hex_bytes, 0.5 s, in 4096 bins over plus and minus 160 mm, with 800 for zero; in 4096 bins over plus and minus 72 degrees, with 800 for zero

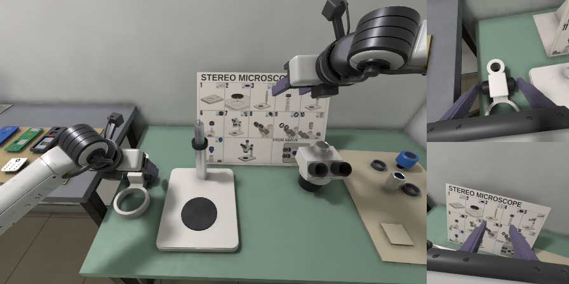R 191 242 473, -8 64 76, 100 0 10, 60. L -231 476 404, 1 87 49, 100 0 -3, 103. Base. Camera 1245, 0 66 75, 100 0 0

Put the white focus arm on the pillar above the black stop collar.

80080080080080080088B7C48048D0800800800320800800800
